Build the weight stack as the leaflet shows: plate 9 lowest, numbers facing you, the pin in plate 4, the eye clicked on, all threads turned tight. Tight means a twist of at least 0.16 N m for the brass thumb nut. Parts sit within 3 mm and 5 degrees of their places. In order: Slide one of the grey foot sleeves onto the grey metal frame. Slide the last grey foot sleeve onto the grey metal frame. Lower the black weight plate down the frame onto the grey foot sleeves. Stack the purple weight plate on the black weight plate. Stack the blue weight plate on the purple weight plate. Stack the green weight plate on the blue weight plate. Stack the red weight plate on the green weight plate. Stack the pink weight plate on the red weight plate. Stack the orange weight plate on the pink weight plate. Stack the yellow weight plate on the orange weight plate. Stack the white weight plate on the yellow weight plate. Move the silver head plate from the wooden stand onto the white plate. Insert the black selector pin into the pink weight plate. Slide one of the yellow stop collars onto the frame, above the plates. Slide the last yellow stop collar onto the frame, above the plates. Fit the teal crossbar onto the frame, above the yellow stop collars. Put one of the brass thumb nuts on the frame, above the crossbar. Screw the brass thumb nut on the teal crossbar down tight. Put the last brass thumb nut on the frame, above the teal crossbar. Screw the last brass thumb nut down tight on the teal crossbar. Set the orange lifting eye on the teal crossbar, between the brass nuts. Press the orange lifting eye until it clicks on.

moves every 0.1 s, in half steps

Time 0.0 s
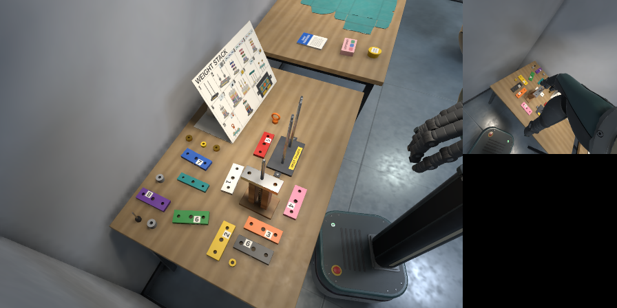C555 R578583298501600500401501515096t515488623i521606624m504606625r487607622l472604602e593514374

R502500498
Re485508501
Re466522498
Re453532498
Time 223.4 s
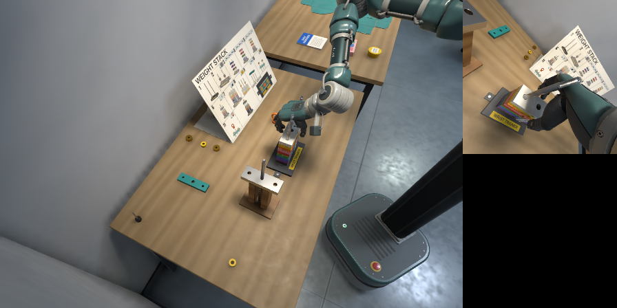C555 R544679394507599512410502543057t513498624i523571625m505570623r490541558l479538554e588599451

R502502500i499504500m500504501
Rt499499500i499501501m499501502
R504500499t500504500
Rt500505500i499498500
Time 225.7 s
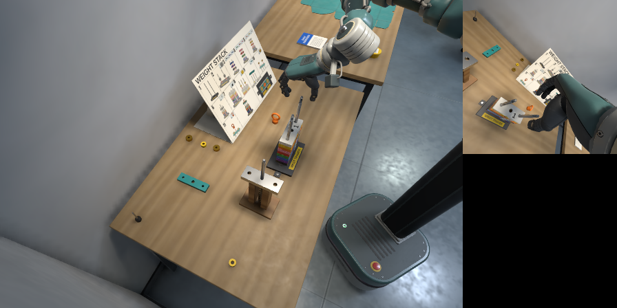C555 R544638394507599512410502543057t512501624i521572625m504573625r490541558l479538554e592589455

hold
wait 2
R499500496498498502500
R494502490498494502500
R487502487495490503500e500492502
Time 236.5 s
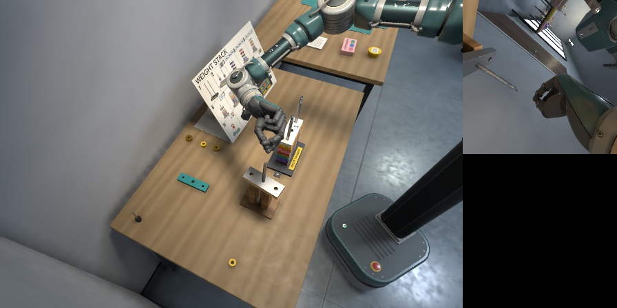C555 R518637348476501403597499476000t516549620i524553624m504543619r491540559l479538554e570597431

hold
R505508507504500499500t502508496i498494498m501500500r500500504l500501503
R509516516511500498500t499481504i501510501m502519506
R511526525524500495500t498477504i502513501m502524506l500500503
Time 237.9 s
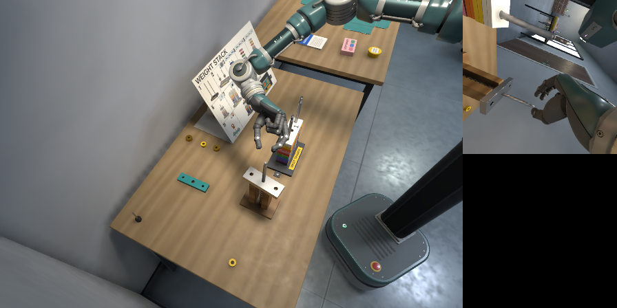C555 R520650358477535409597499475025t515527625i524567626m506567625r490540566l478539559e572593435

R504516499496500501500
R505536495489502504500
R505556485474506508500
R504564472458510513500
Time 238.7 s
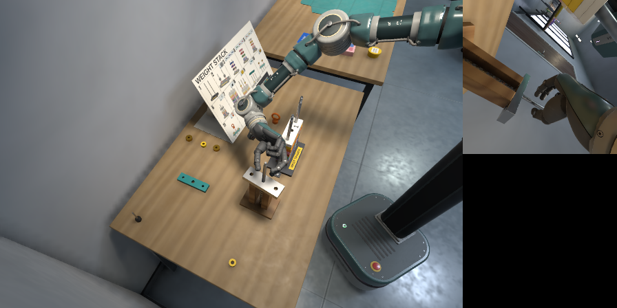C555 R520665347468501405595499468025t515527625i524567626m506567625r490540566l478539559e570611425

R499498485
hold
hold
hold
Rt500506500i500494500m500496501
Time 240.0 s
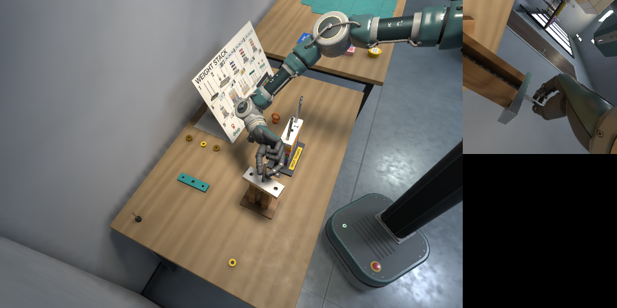C555 R519665346468501405595499468006t515535625i524556626m506556626r490540566l478539559e569611423

Rt503530486i496483493m499487492r500500497
Rt504533484i496481492m499485492r500500497l501500497
Rr500500497
Rr500500497l501500497
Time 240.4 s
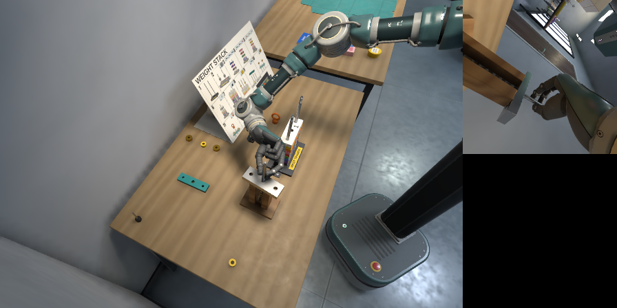C555 R519665346468501405595499468004t516536625i530554626m508555625r490540562l479539556e569611423

Rr500500497
hold
Ri492488495m497487493r500501498l501499500
hold
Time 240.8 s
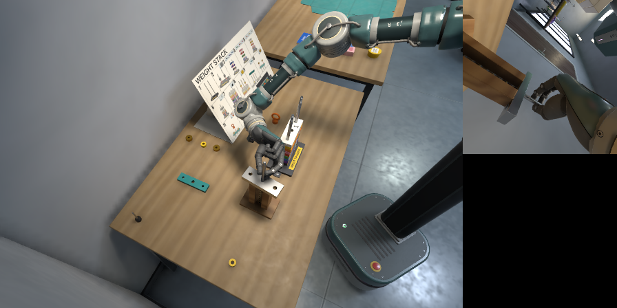C555 R519665346468501405595499468004t515536625i528555626m507555625r490540559l480539554e569611423

hold
hold
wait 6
R504496499
R504494499
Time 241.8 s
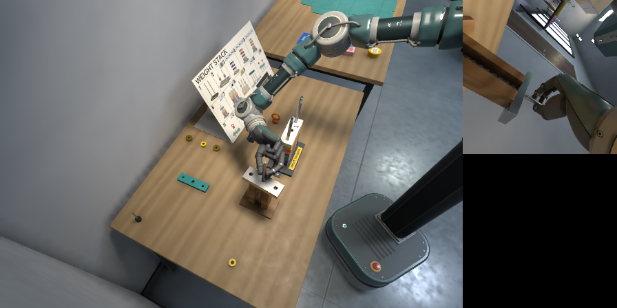C555 R519665346468501405595499468004t515537624i527555626m506556625r491541559l480538554e569611423

R504488499
R504484501
R501478504
R501478506
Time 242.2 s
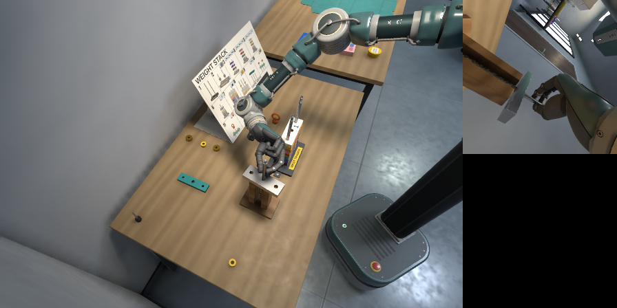C555 R519663347468501405595499468004t516537624i528556626m506556625r491541559l480538554e570609425

R503480505
R503482505
R502484502
R502490500
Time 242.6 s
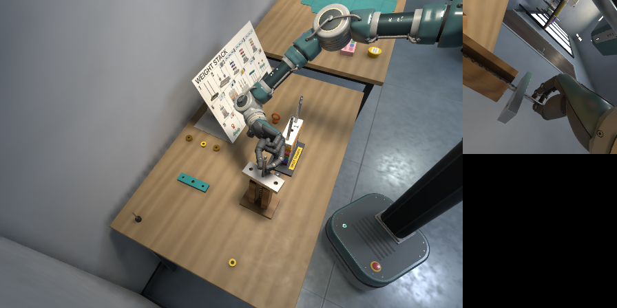C555 R519661348468501405595499468004t516537624i528556626m506556625r491541559l480538554e570608427

R504494499
hold
hold
R504486499
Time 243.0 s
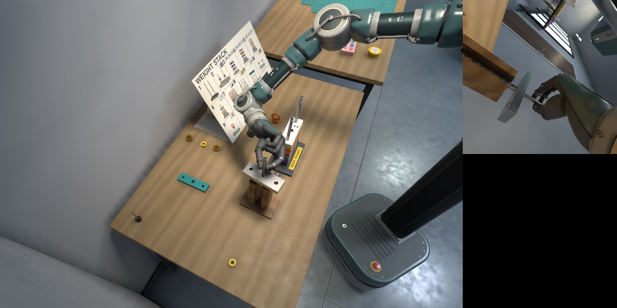C555 R519660348468501405595499468004t516537624i528556626m506556625r491541559l480538554e570608427

R504476499
R502458498
R502442500
R504420499
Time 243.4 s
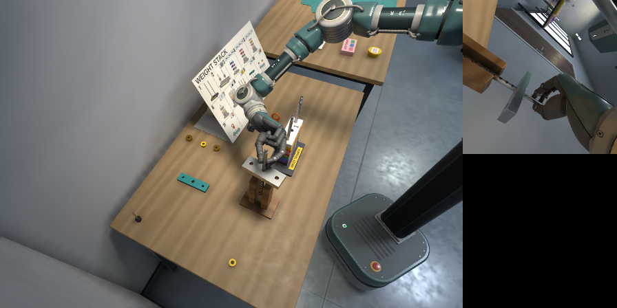C555 R519651348468501405595499468004t516538624i528556626m506556625r491541559l480538554e571604430

R504406499
R504396499
R503396497e509458523
R502400484500506500500e510462521
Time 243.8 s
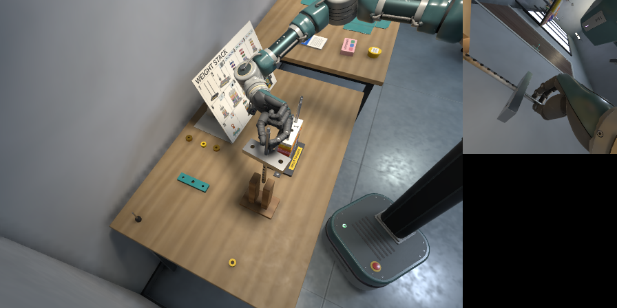C555 R518630347467501406594499467004t516538624i528556626m506556625r491541559l480538554e574594438

R501406469500516500500e515468524
R500410453498526500500e517472524
R501412441498534502500
R499422438500536502500
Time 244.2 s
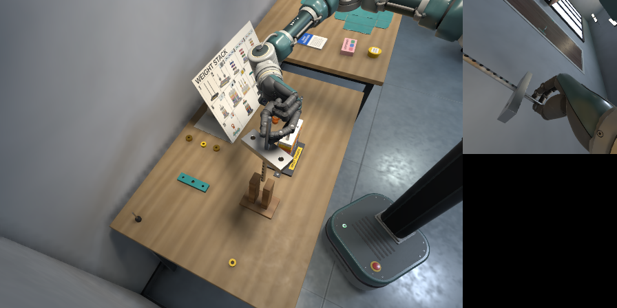C555 R517611337448501414586499448004t516538624i528556626m506556625r491541559l480538554e578588443

R498432442500534500500
R499442451500528500500
R499452457500522502500
R500462465498514502500
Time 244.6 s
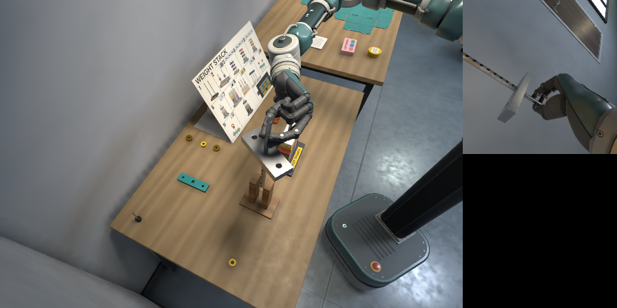C555 R515600327433501426574500433004t516538624i528556626m506556626r491541559l480538554e578585443

R500472473500508500500
R500478480500504500500
R503484486
hold
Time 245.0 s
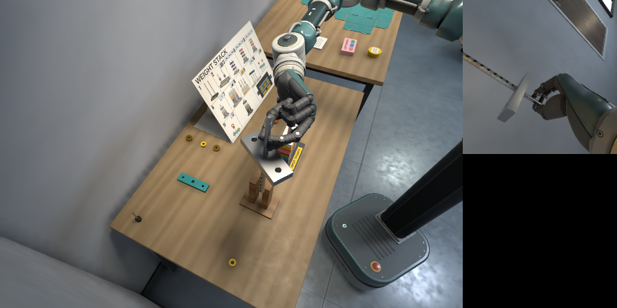C555 R515597323431502428572499431004t516538624i528557626m506556625r491541559l480538554e577584441

hold
hold
hold
R502496498
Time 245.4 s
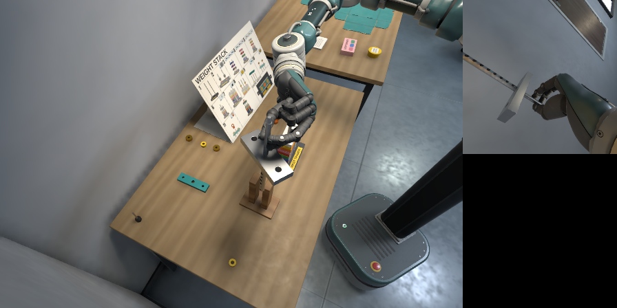C555 R514597323431501428572499431004t516538624i528556626m506556626r491541559l480538554e577584441

B500503495
B501508487
B502514477
B503519467
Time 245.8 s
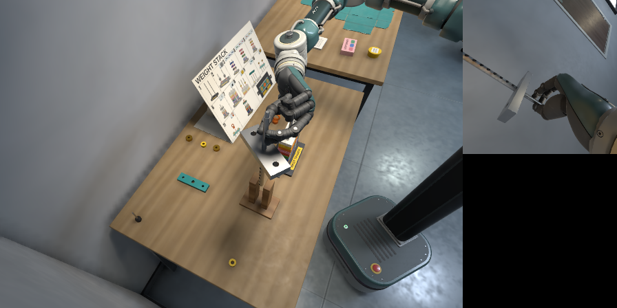C555 R514597327427501431569499427004t516538624i528557626m506556626r491541559l480538554e581584441

B504524459
B505528451
B506532444
B507536437
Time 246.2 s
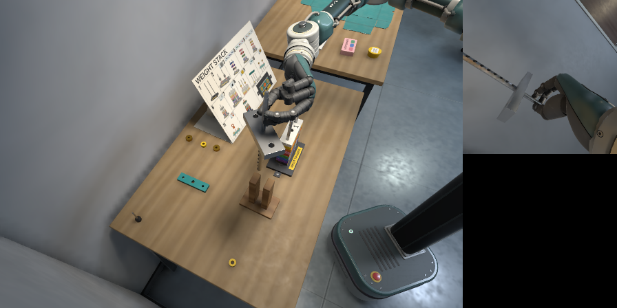C555 R515597340417501444556499417004t516538624i528557626m506556626r491541559l480538554e597584442

B507540431
B508542427
B509544424
B509545421
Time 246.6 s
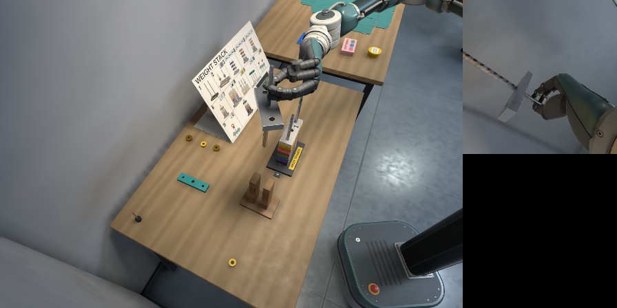C555 R519597357407501463537499407004t516538624i528557626m506556626r491541559l480538554e621584439

B509546420
B509546420
B509545421
B509544422
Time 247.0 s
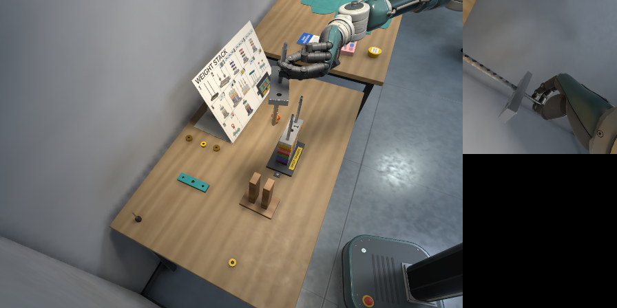C555 R528597374401501487513499401004t516538624i528557626m506556626r491541559l480538554e648584429

B509542426
B508540430
B507536436
B506533442
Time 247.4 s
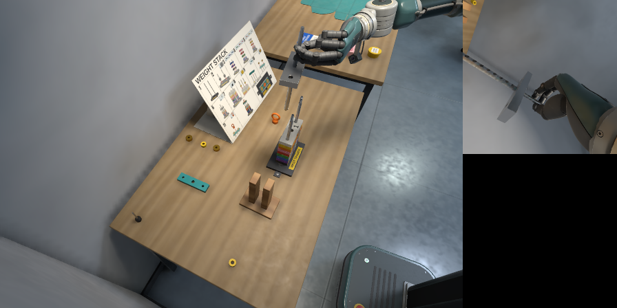C555 R539597387400501508492499400004t516538624i528556626m506556626r491541559l480538554e668584416

B505529449
B504525457
B503520466
B502514475
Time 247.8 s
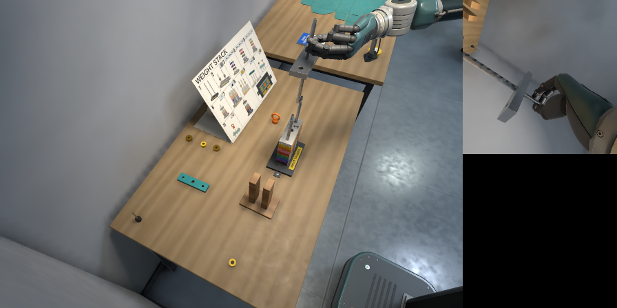C555 R547597394402501520480499402004t516538624i528557626m506556626r491541559l480538554e679584405

B501509484
B500504493
hold
hold
